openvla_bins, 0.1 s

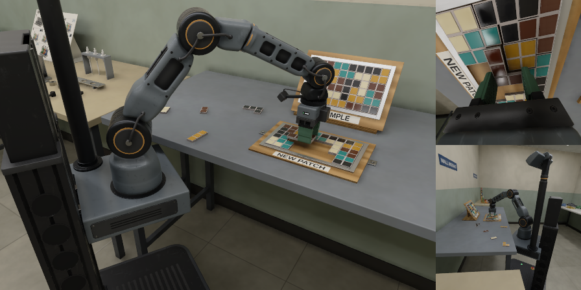R 268 -31 981, 1 87 50, 55 -42 72, 48. Base. Camera 500, -1 -87 -50

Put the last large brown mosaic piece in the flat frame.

128 128 127 128 128 128 103 128 128 128
